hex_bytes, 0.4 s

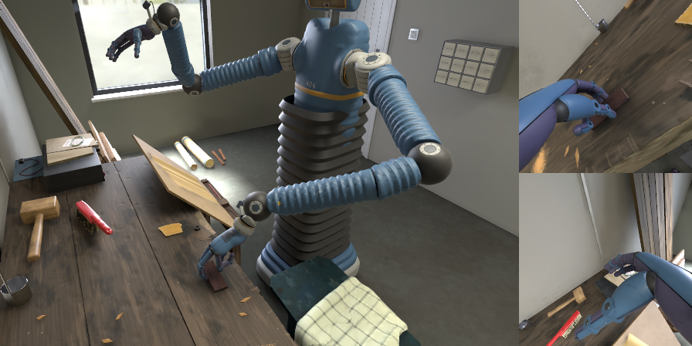R -506 227 1310, -30 64 -71, -89 8 44, 116, tips 15 -27 139, 23 111 142, 6 111 142, -11 112 137. L -105 756 766, -7 100 1, 86 5 51, 36, tips 18 -50 143, 24 -101 143, 7 -101 144, -9 -24 72. Camera 1569, 0 48 88, 100 -1 0

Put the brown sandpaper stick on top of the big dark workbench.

7FF8027FE7FF8008010008008008008008008008008008008008008007FE809871800800801D0C800800800800800800800800800800800800
